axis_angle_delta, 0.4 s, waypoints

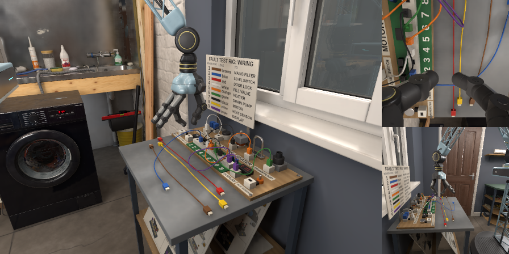R 695 28 160, -2 -1 -100, -100 -2 2, 19, tips 0 -22 176, 30 124 158, 0 20 178, -30 121 160. Base. Camera 354 -707 447, 40 84 -36, 90 -44 -2

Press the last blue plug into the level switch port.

position: -8.4 -5.2 -3.8; rotation: 0.11 -0.67 -0.74 1.1; gripper: 2.0; thumb: 0.0 0.0 0.0; index: 0.0 0.2 -0.1; middle: 0.0 0.1 0.0; ring: 0.0 0.2 -0.2
base: 0.0 0.0 0.0
